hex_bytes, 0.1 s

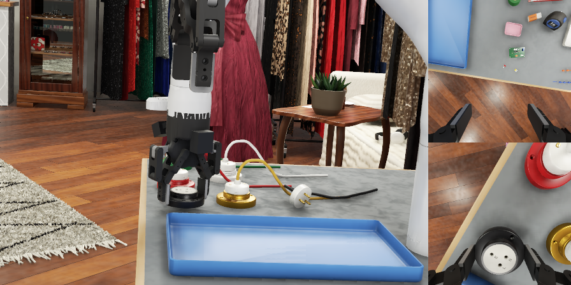R -31 344 1187, 0 100 0, 79 0 61, 74. L -18 81 715, 0 100 0, 25 0 -97, 85. Camera 380, 1 21 98, 100 -7 0

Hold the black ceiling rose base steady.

7D58037FA7FF80063D402800801800800800800000
